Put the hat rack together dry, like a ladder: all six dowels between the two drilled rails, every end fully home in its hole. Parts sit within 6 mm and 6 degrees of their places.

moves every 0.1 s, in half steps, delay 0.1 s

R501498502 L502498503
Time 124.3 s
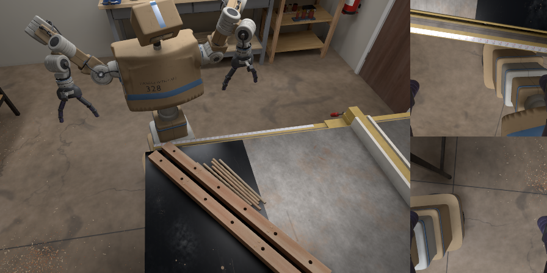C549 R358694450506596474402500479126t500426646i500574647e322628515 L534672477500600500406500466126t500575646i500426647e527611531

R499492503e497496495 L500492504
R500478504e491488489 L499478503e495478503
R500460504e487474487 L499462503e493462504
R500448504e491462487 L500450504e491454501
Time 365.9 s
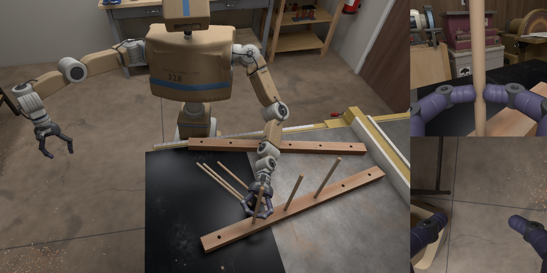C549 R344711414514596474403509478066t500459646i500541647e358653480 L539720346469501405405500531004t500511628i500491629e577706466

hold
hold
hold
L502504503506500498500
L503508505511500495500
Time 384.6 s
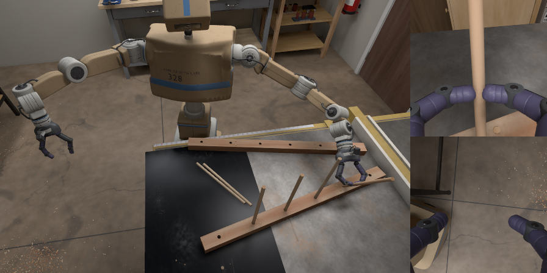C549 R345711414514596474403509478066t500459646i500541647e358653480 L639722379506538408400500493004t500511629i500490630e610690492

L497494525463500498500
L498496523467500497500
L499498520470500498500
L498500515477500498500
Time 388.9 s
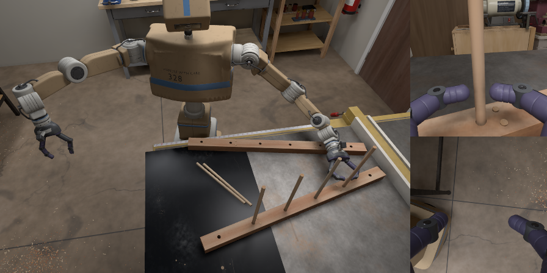C549 R345711414514596475403509478066t500459646i500541647e358653480 L639726388507507400400499493021t500520630i500482630e605706506

L498478537
L497480528
L497486518
L498492508e506492506
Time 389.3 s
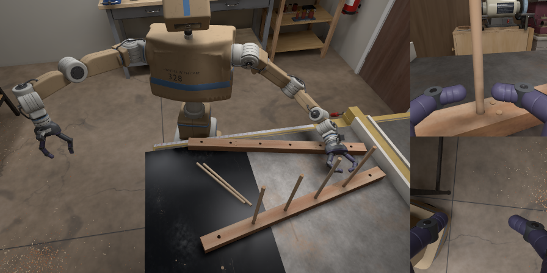C549 R345710414514596474403509478066t500459646i500541647e358653480 L638723395507507400400499493023t500520630i500480630e606706514

Le504494500
L499496503
hold
hold
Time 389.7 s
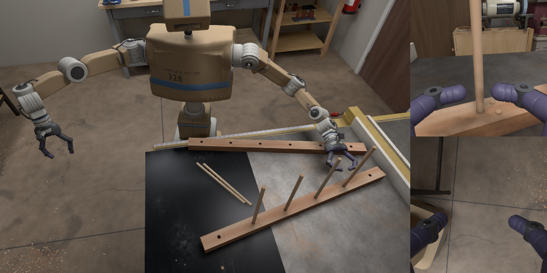C549 R345711414514596474403509478066t500459646i500541647e358653480 L638722396507507400400499493023t500520630i500480630e607705515

hold
L498496501
L497496499
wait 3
L493502507503506498500
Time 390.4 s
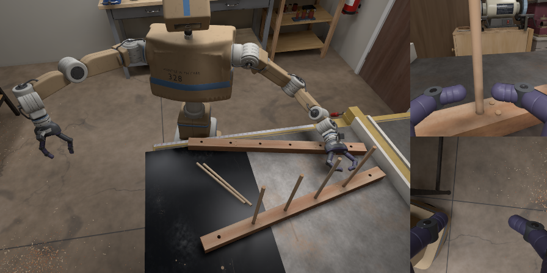C549 R345711414514596474403509478066t500459646i500541647e358653480 L638722396507507400400499493023t500520630i500480630e607705515

L483508511507516496500
L470516517512530492500
L459524521518542491500
L453528523519550488500
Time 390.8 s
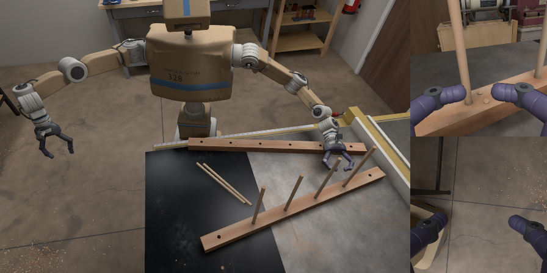C549 R345711414514596474403509478066t500459646i500541647e358653480 L634725397496511401400503505023t500520630i500480630e609702516

L449530524517554486500
L453524523513552487500
L456518521510546489500
L460514519507542488500
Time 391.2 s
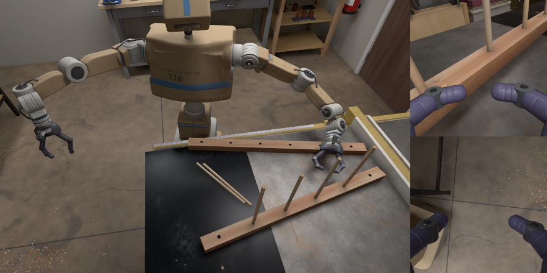C549 R345711414514596474403509478066t500459646i500541647e358653480 L622732402459525412411509544023t500520630i500480630e614691508

L463512517504538488500
L463508517503536486500
L460508516503536486500
L456506516500536486500
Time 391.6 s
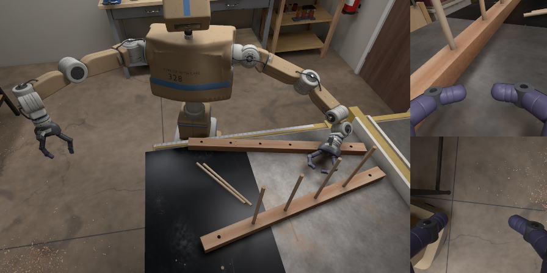C549 R345711414514596474403509478066t500459646i500541647e358653480 L614735405440532427427515567023t500520630i500480630e613685496

L448502515499538484500
L438496514496542479500
L429490512493544474500
L427482509491540470500
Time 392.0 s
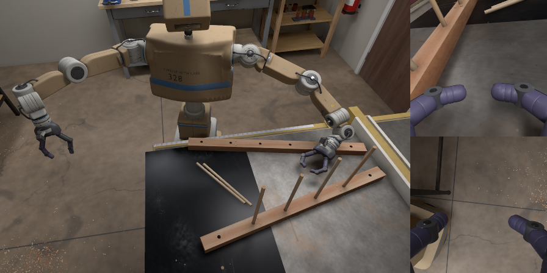C549 R345711414514596474403509478066t500459646i500541647e358653480 L603736408426540445451525584023t500520630i500480630e612681489

L429476505491534468500
L433470500491528463500
L437468495493524459500
L441468493496522453500
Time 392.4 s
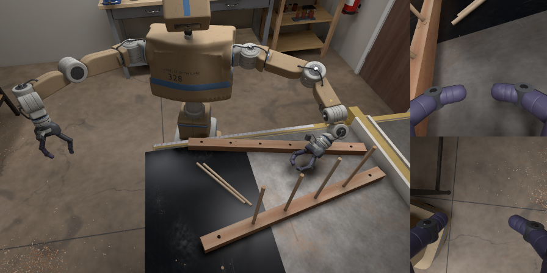C549 R345711414514596474403509478066t500459646i500541647e358653480 L591733408426552458476538589023t500520630i500480630e614669488

L445470488496522446500
L454478487499520446500
L464484488501516450500
L476490492501512461500
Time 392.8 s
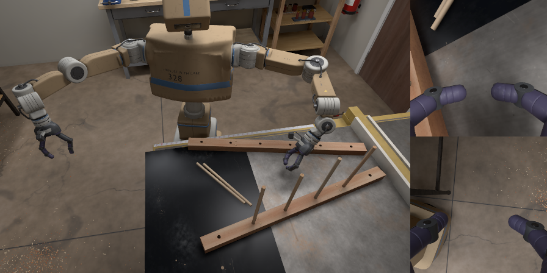C549 R344711414514596474403509478066t500459646i500541647e358653480 L580728406443575466505544590023t500520630i500480630e613661485

L485494495503508475500
L493498500502504489500e487484480
hold
hold
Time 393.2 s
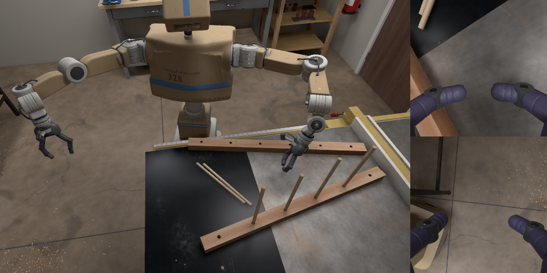C549 R344711413514596474403509478066t500459646i500541647e358653480 L577728405458586471520540589023t500520630i500480630e610656481

hold
B500499495
B499497481
L498496501 B498493463
B497491449
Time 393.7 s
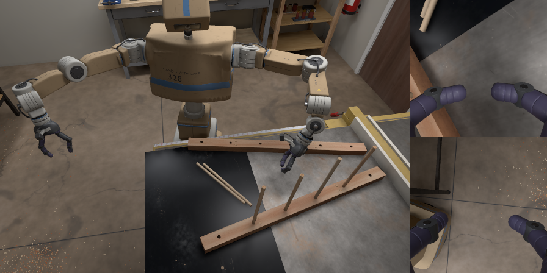C549 R342710417513596474402508480066t500459646i500541647e356653483 L574728403457586472522540589023t500520630i500480630e608656478

B496489440
B496489438
B497490446
B497493461
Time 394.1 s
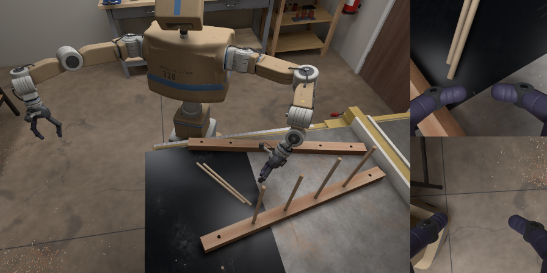C549 R320711442509596472400509496066t500459646i500541647e346653505 L547728391453586479536540584023t500520630i500480630e594656459

B498496480
hold
hold
hold
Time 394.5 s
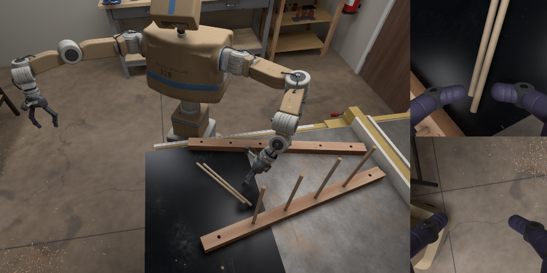C549 R312711455507596471400509504066t500459646i500541647e343653516 L535728387452586483542540581023t500520630i500480630e586656452

hold
hold
L497498502500502493500
L496502500500506486500
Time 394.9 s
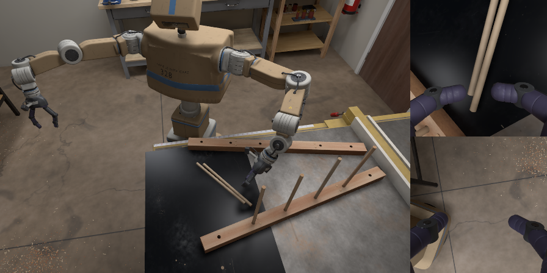C549 R313711455507596472400509504066t500459646i500541647e343653516 L535728387451586483542540581023t500520630i500480630e586656452

L492508498501510476500
L486512497502514466500
L481516496504518455500
L477520493504520447500
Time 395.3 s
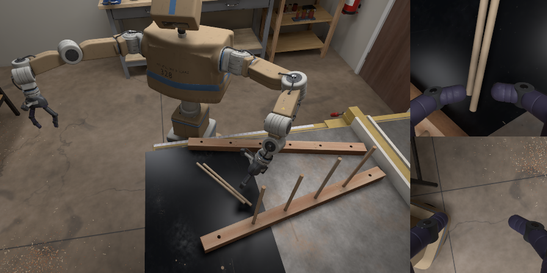C549 R313711455507596472400509504066t500459646i500541647e343653516 L534730387465593486553532579023t500520630i500480630e579653446

L476520496505518449500
L480518499505516456500
L488512500504512469500
L494506502501506480500
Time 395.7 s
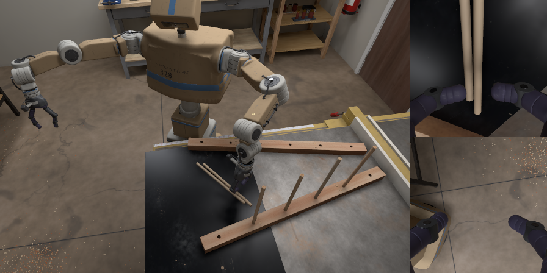C549 R313711455507596472400509504066t500459646i500541647e343653516 L530735385497600493570507571023t500520630i500480630e558649436

hold
hold
hold
L501498502500502500500
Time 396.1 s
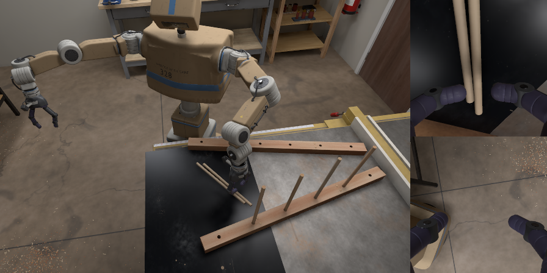C549 R313711455507596472400509504066t500459646i500541647e343653516 L529736385506600494572500569023t500520630i500480630e551649434

hold
L502504503
L503512505
L503524505
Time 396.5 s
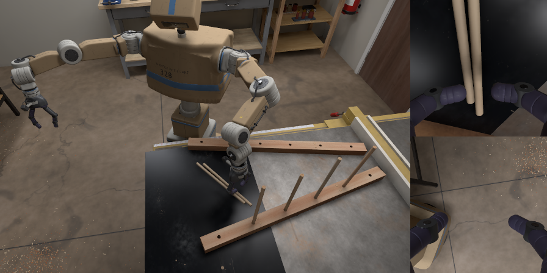C549 R313711455507596472400509504066t500459646i500541647e343653516 L529737385506600494573500568023t500520630i500480630e551649434

L505536504
L505536504
L504528502
L506516506
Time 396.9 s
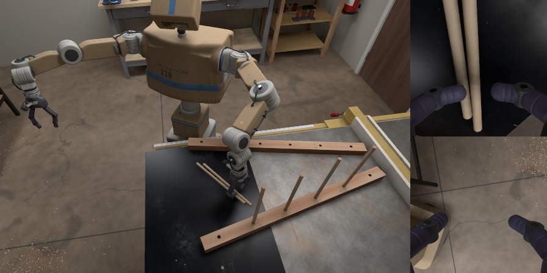C549 R313711455507596472400509504066t500459646i500541647e343653516 L530744385506600494573500568023t500520630i500480630e551653433

L509508511
L515508516e511500502
L520508520i500498503e515494505
L525508524i500496505e520498506
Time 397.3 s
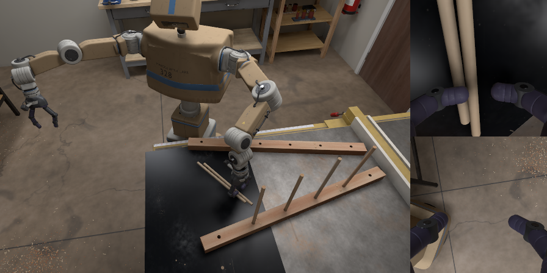C549 R313711455507596472400509504066t500459646i500541647e343653516 L532745387506600493573501569021t500520630i500483627e554654434

L530506528
L530506528i500495506
L532506527i500495505
L528506525
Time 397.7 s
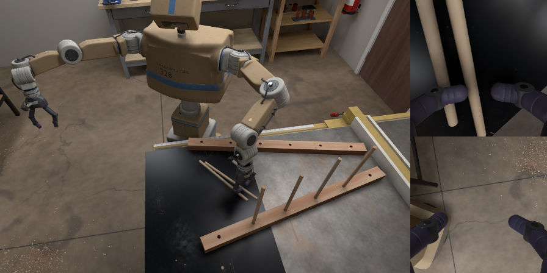C549 R313711455507596472400509504066t500459646i500541647e343653516 L537746392505600493573501568023t500520630i500481631e561653436

L522504519
L513504513i500499501
hold
L505502504i500501499
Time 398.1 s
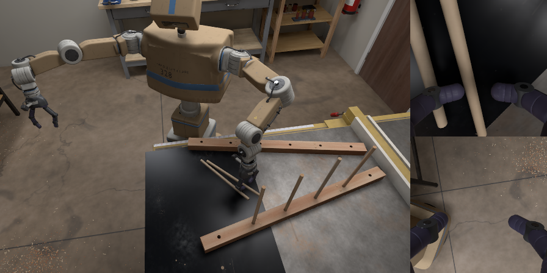C549 R313711455507596472400509504066t500459646i500541647e343653516 L540746395505600493573501568026t500520630i500478633e566653438

hold
Li500501499
Li500501499
L500490504i500501499
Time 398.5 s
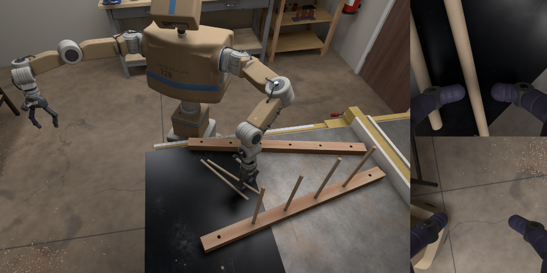C549 R313711455507596472400509504066t500459646i500541647e343653516 L540747395506600493573500568025t500520630i500479632e566653438

L500482504i500501499
L499472503500498500500i500501499
L498462501500494500500
L494460499500488500500
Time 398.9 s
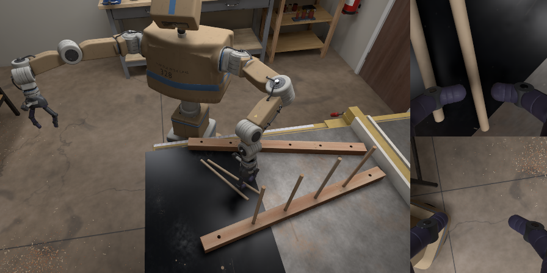C549 R313711455507596472400509504066t500459646i500541647e343653516 L540743395506600494572500569024t500520630i500480631e566651439

L492464498500484500500
L490474499500484500500
L493484500500488500500
L498494501500492500500
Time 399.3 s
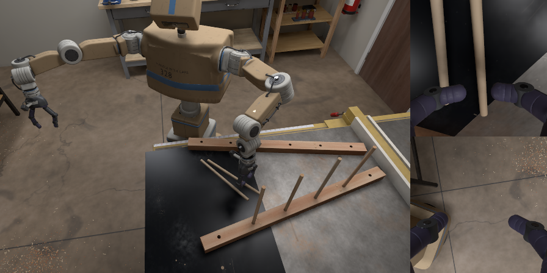C549 R313711455507596472400509504066t500459646i500541647e343653516 L538737394507600494565500576024t500520630i500480631e565649439

hold
L502498503
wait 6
L503510505
L507522507
